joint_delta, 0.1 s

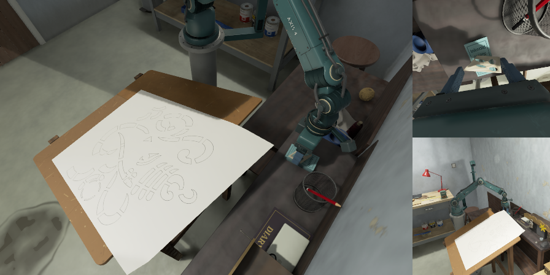R joints -28 54 78 0 48 -17, 503 268 851, 1 1 -100, 71 -70 0, 83. Camera 819 -18 1478, -53 0 -85, 8 100 -5

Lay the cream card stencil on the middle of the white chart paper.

R506433546490497479499
